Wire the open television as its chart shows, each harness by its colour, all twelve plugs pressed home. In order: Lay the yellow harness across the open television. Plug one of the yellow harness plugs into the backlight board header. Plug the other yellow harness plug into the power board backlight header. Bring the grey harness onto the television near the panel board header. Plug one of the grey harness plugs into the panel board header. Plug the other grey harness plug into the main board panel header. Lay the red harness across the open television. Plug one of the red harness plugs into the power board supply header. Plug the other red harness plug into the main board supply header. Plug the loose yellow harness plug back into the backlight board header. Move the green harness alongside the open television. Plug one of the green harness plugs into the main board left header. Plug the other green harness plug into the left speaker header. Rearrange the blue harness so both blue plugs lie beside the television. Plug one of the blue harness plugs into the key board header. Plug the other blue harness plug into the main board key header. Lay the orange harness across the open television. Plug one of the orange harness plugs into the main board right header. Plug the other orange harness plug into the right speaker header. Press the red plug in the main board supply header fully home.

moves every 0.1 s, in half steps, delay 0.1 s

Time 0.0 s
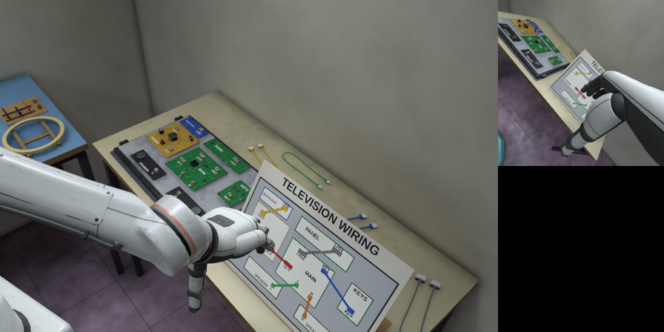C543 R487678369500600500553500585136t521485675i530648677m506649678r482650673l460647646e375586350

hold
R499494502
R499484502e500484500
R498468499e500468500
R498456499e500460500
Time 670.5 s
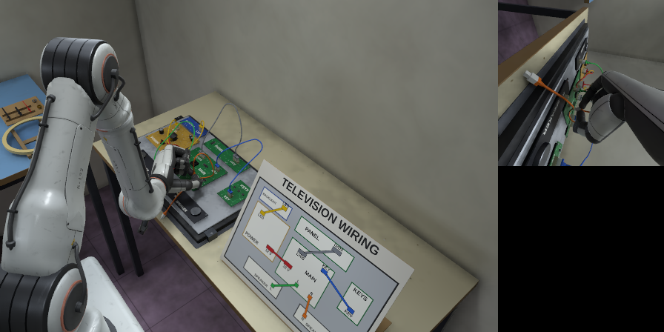C543 R462727488571549550446492584000t524552654i526579657m509564589r486560580l469559572e432594403

R491496489495500510500
R482494481488500520500t502505498i501495497r499501499
R475490477482500531500
R474492475477498541500
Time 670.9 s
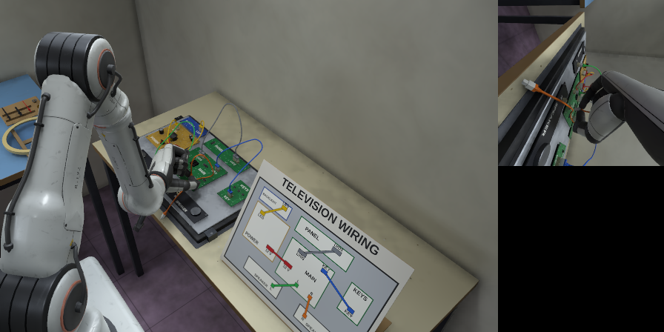C543 R458727485564562546448492585000t525552654i526579656m509564589r485561579l469559572e433587398

R482494481474498543500i501496498
R491496486474500540500
R496496493476500536500
R499496493480500532500
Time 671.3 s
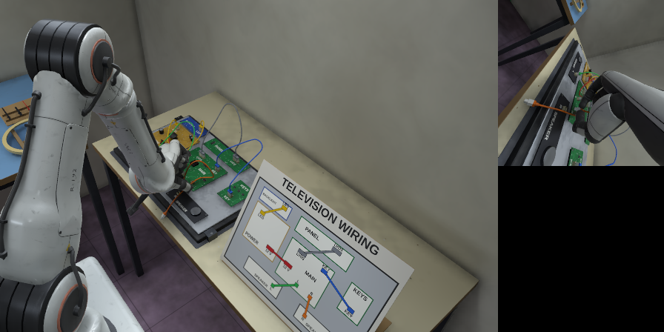C543 R453728481542585532449493586000t525552654i526579657m509564589r485561579l469559572e436580390

R502498493484500527500
R500500494484500524500
R499498496485500523500
R499498496488500523500
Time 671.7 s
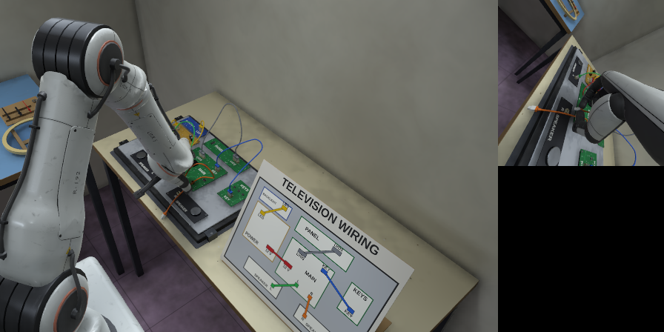C543 R453728480525594521450494587000t525552654i526579657m509564589r485561579l469559572e440580388

R499498496487500524500
R499500496485500523500
R498500494485500523500
R498500494484500527500
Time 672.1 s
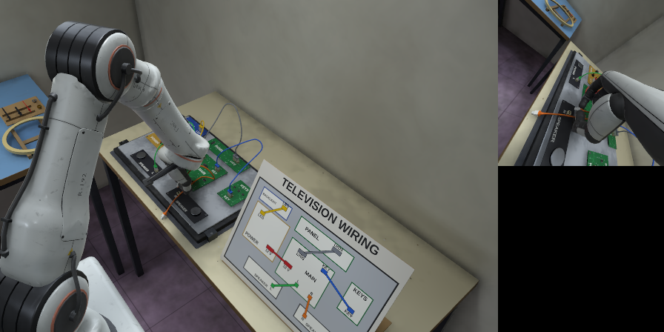C543 R452729479509599511451495587000t525552654i526579657m509564589r485561579l469559572e445582389

R496500495482500531500
R498502494479500534500
R496504493477500535500
R498506494476500536500
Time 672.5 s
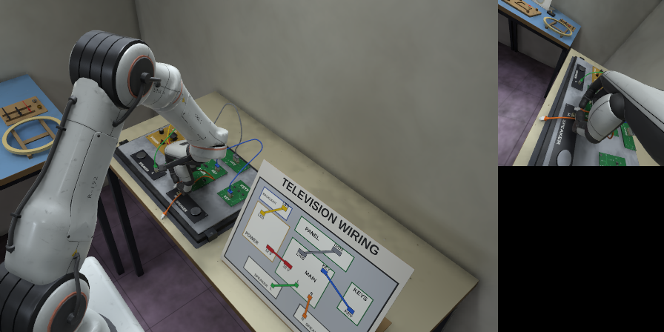C543 R450730477485599495452497588000t525552654i526579657m509564589r485561579l469559572e451589393

R498510494477500535500
R499512496482500531500
R499510496487500524500
R499506496490500516500
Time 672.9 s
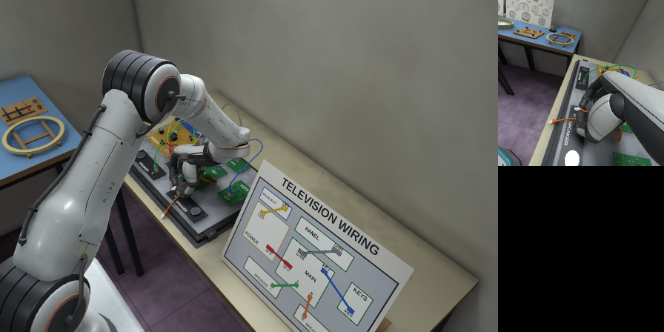C543 R449732476465592482452499588000t525552654i526579657m509564589r485561579l469559572e457598398

R497502497494500508500
hold
hold
hold
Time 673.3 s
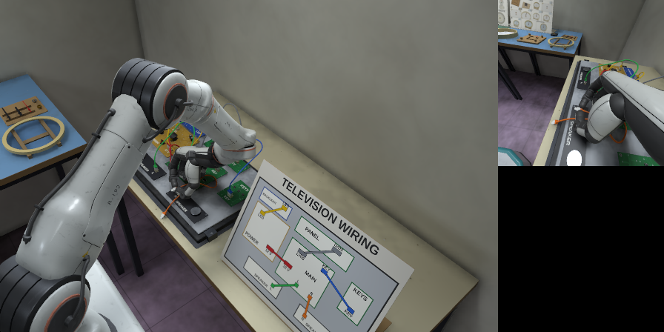C543 R448733475460589478452500588000t525552654i526579657m509564589r485561579l469559572e459602400

hold
hold
hold
hold
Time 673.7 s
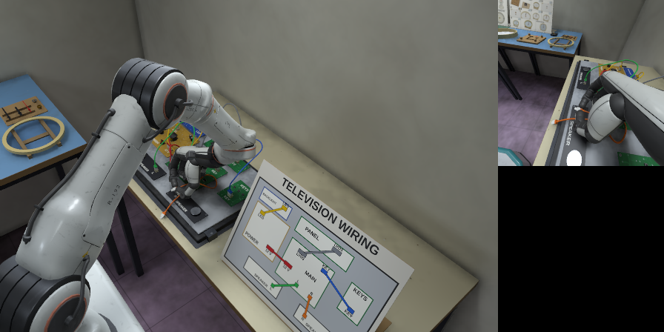C543 R448733475460589478452500588000t525552654i526579657m509564589r485561579l469559572e459602400

hold
Rt500504498
hold
hold
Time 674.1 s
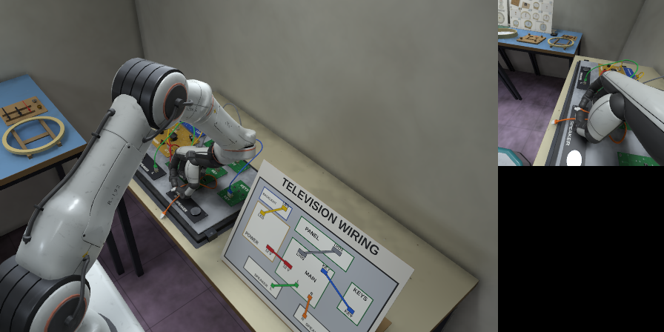C543 R448733475460589478452500588000t525552654i526579656m509564589r485561579l469559572e459602400

hold
hold
R503502497t500504499
R505506496t500503499i500497498
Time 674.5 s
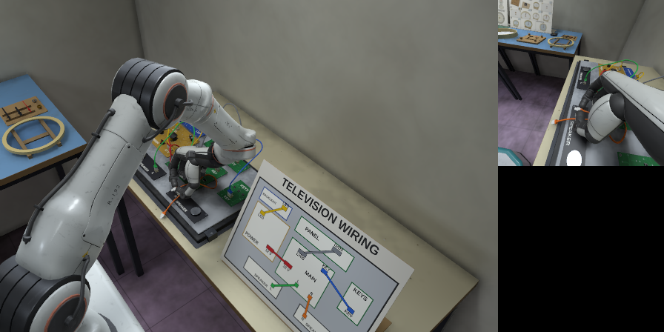C543 R448733475460589478452500588000t525552654i526579656m509564589r485561579l469559572e460602400

R503508495t500502499i500497499m500500501r500500501
R502506496i500498499m500500502l501499501
R502506496i501497499m500499503r500499502l501499502
R500504497m500499504r500499503l501499503
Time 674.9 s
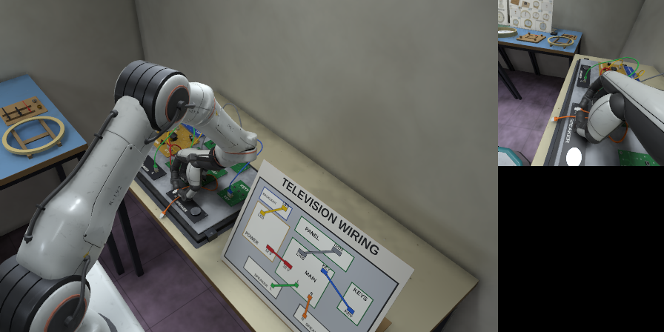C543 R449735475460589478452500588000t525552654i526580657m509563591r486560581l469559573e460604401

R500504497
R500504497i500497499m500500503r500500502l501499502
R500504497t500502500
R500504497m500500502r500499501l501499501
